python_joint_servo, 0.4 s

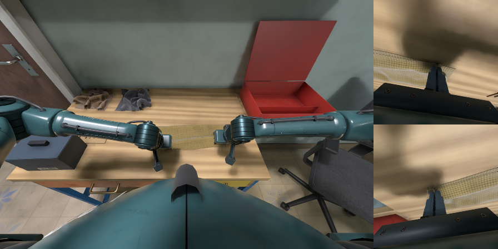R joints 79 45 -107 121 44 -71 88, 431 -157 807, 42 1 -91, -1 100 0, 2. L joints 78 36 -108 122 42 -76 97, 413 111 803, 43 1 -90, -1 100 0, 2. Torso joints 362. Base. Head 0 49. Camera 107 0 1288, 66 0 -75, 0 -100 0
right.servo_j([1.377, 0.793, -1.864, 2.118, 0.763, -1.231, 1.528])
right.gripper.move(0.002)
left.servo_j([1.369, 0.630, -1.884, 2.121, 0.738, -1.332, 1.696])
left.gripper.move(0.002)
torso.move(0.362)
base.move(0.000, 0.000, 0.000)
head.move(-0.001, 0.851)

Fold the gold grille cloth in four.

right.servo_j([1.363, 0.789, -1.869, 2.118, 0.745, -1.231, 1.539])
left.servo_j([1.365, 0.641, -1.887, 2.114, 0.732, -1.319, 1.686])
left.gripper.move(0.000)
